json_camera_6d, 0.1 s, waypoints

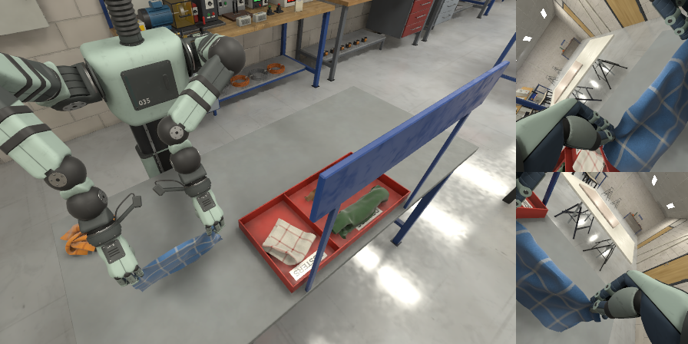R -280 237 610, 1 70 72, 57 58 -58, 0, tips 12 34 106, 18 42 106, 4 42 106, -11 38 102. L -125 154 689, 0 69 73, -58 -59 56, 0, tips 13 -32 105, 19 -42 106, 2 -40 105, -10 -38 102. Base. Camera 770, -1 -69 -72
{"right": {"position": [-0.280, 0.237, 0.610], "rotation": [0.820, -0.415, 0.394, 0.572, 0.584, -0.576], "gripper": 0.000, "thumb": [0.012, 0.034, 0.106], "index": [0.018, 0.042, 0.106], "middle": [0.004, 0.042, 0.106], "ring": [-0.011, 0.038, 0.102]}, "left": {"position": [-0.125, 0.154, 0.689], "rotation": [-0.816, 0.423, -0.394, -0.578, -0.591, 0.563], "gripper": 0.000, "thumb": [0.013, -0.032, 0.105], "index": [0.019, -0.042, 0.106], "middle": [0.002, -0.040, 0.105], "ring": [-0.010, -0.038, 0.102]}, "base": [0.000, 0.000, 0.000]}

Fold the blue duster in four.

{"right": {"position": [-0.272, 0.238, 0.588], "rotation": [0.820, -0.416, 0.394, 0.573, 0.588, -0.571], "gripper": 0.001, "thumb": [0.016, 0.066, 0.089], "index": [0.015, 0.023, 0.096], "middle": [0.004, 0.032, 0.101], "ring": [-0.011, 0.039, 0.102]}, "left": {"position": [-0.117, 0.155, 0.667], "rotation": [-0.818, 0.414, -0.400, -0.576, -0.584, 0.572], "gripper": 0.000, "thumb": [0.017, -0.063, 0.090], "index": [0.015, -0.024, 0.096], "middle": [0.004, -0.032, 0.100], "ring": [-0.010, -0.039, 0.102]}, "base": [0.000, 0.000, 0.000]}
